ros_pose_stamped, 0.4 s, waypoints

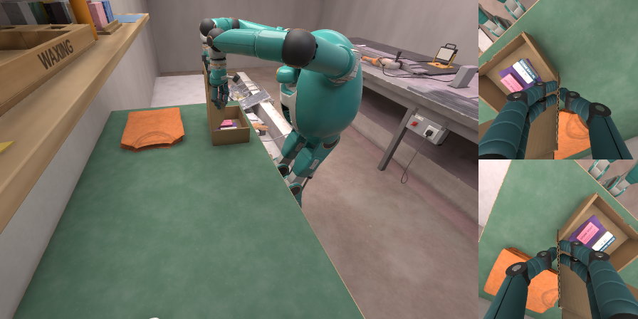R 491 -134 209, 0 1 -100, -62 78 0, 0, tips 0 -7 145, 12 7 146, -12 7 146. L 495 147 208, 0 0 -100, 62 79 0, 0, tips 0 7 145, 12 -7 146, -12 -7 146. Base. Camera 620 976 585, -19 -76 -62, -97 23 1
right_pose: {position: {x: 0.4907, y: -0.1337, z: 0.2088}, orientation: {x: -0.330, y: 0.944, z: 0.003, w: 0.001}}
right_gripper: {position: 0.0000}
right_thumb: {thumb_x: 0.0000, thumb_y: -0.0072, thumb_z: 0.1450}
right_index: {index_x: 0.0115, index_y: 0.0074, index_z: 0.1461}
right_middle: {middle_x: -0.0115, middle_y: 0.0067, middle_z: 0.1459}
left_pose: {position: {x: 0.4953, y: 0.1469, z: 0.2083}, orientation: {x: 0.326, y: 0.945, z: 0.002, w: 0.002}}
left_gripper: {position: 0.0000}
left_thumb: {thumb_x: 0.0000, thumb_y: 0.0072, thumb_z: 0.1448}
left_index: {index_x: 0.0115, index_y: -0.0074, index_z: 0.1460}
left_middle: {middle_x: -0.0115, middle_y: -0.0070, middle_z: 0.1458}
base: {forward: 0.0000, left: 0.0000, turn_left: 0.000}

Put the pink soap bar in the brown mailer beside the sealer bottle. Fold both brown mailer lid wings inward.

right_pose: {position: {x: 0.4912, y: -0.1336, z: 0.2090}, orientation: {x: -0.328, y: 0.945, z: 0.002, w: 0.001}}
right_gripper: {position: 0.0058}
right_thumb: {thumb_x: 0.0000, thumb_y: -0.0125, thumb_z: 0.1455}
right_index: {index_x: 0.0115, index_y: 0.0121, index_z: 0.1465}
right_middle: {middle_x: -0.0115, middle_y: 0.0116, middle_z: 0.1465}
left_pose: {position: {x: 0.4956, y: 0.1466, z: 0.2085}, orientation: {x: 0.326, y: 0.946, z: 0.002, w: 0.002}}
left_gripper: {position: 0.0058}
left_thumb: {thumb_x: 0.0000, thumb_y: 0.0126, thumb_z: 0.1454}
left_index: {index_x: 0.0115, index_y: -0.0120, index_z: 0.1466}
left_middle: {middle_x: -0.0115, middle_y: -0.0117, middle_z: 0.1464}
base: {forward: -0.0006, left: 0.0003, turn_left: 0.000}
